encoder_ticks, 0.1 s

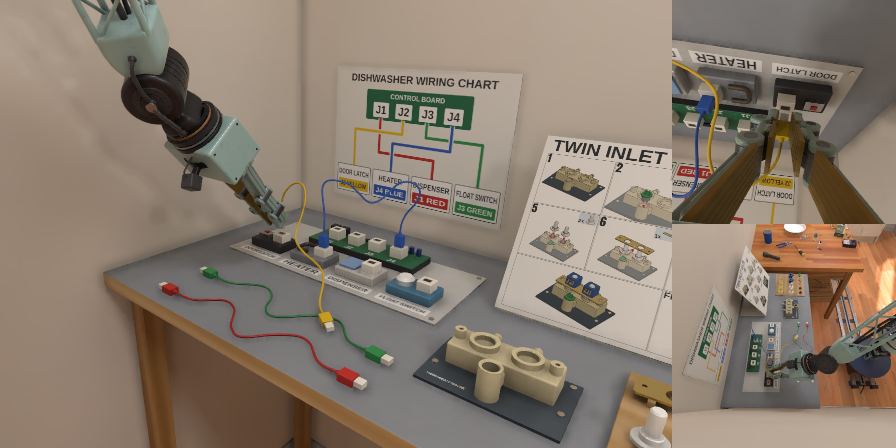R joints -24 50 95 73 -17 -53, 1018 334 85, 67 -1 -74, 1 100 0, 15. Torso joints 151. Base. Camera 379 -294 379, 76 56 -33, 60 -80 3
1777,2621,3132,2877,1856,1441,15,151,0,0,2048

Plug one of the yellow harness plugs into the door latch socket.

1777,2622,3131,2878,1856,1440,0,151,0,0,2048
